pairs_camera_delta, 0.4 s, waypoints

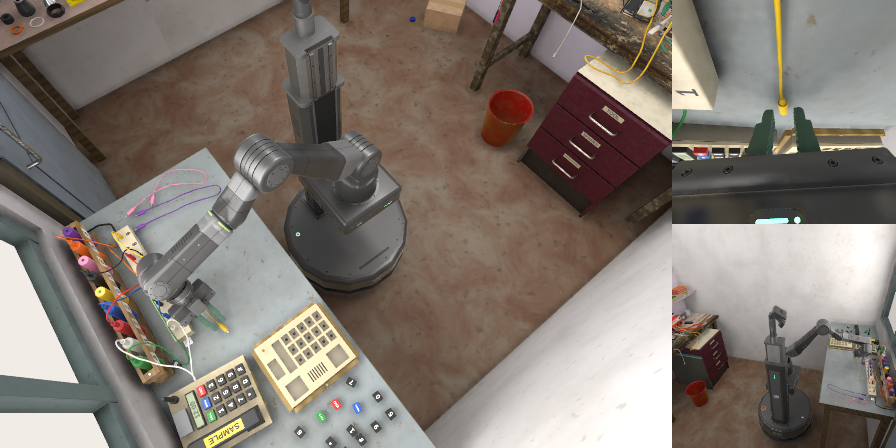R -319 263 1121, 50 67 55, 61 -73 32, 21. Base. Camera 1155, -2 -41 -91

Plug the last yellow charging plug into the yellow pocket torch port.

position x=+8 y=+12 z=+11
